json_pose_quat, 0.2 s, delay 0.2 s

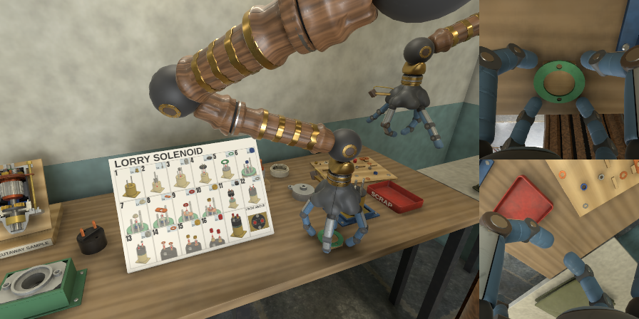R 504 -276 208, 0 0 -100, 2 -100 0, 26, tips 0 -23 163, 144 0 159, 0 22 163, -146 0 158. L 315 119 22, 0 0 -100, 71 -71 0, 83, tips 0 51 178, 51 0 179, 0 -51 179, -52 0 179. Base. Camera -191 553 569, 86 -28 -43, -32 -95 -3
{"right": {"position": [0.504, -0.276, 0.208], "rotation": [0.001, -1.000, -0.011, 0.001], "gripper": 0.026, "thumb": [0.000, -0.023, 0.163], "index": [0.144, 0.000, 0.159], "middle": [0.000, 0.022, 0.163], "ring": [-0.146, 0.000, 0.158]}, "left": {"position": [0.315, 0.119, 0.022], "rotation": [0.000, -0.923, -0.384, 0.001], "gripper": 0.083, "thumb": [0.000, 0.051, 0.178], "index": [0.051, 0.000, 0.179], "middle": [0.000, -0.051, 0.179], "ring": [-0.052, 0.000, 0.179]}, "base": [0.000, 0.000, 0.000]}

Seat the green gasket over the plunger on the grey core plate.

{"right": {"index": [0.146, 0.000, 0.158], "middle": [0.000, 0.023, 0.163], "ring": [-0.145, 0.000, 0.158]}, "left": {"gripper": 0.067, "thumb": [0.000, 0.043, 0.179], "index": [0.043, 0.000, 0.179], "middle": [0.000, -0.042, 0.179], "ring": [-0.044, 0.000, 0.179]}}
